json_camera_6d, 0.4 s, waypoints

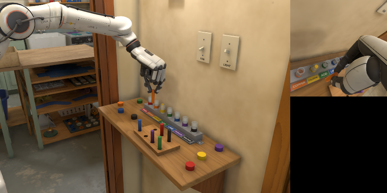R 36 -32 1064, 0 93 36, 95 11 -29, 0, tips 21 52 176, 23 81 178, 9 63 89, -14 60 80, -31 60 72. Camera 528, -1 -93 -37
{"arm": {"position": [0.036, -0.032, 1.064], "rotation": [0.306, -0.340, 0.889, 0.952, 0.106, -0.287], "gripper": 0.000, "thumb": [0.021, 0.052, 0.176], "index": [0.023, 0.081, 0.178], "middle": [0.009, 0.063, 0.089], "ring": [-0.014, 0.060, 0.080], "little": [-0.031, 0.060, 0.072]}}

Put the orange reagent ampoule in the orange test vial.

{"arm": {"position": [0.051, -0.062, 1.125], "rotation": [0.303, -0.349, 0.887, 0.953, 0.102, -0.286], "gripper": 0.000, "thumb": [0.022, 0.061, 0.173], "index": [0.024, 0.072, 0.175], "middle": [0.009, 0.063, 0.090], "ring": [-0.015, 0.060, 0.079], "little": [-0.031, 0.060, 0.072]}}
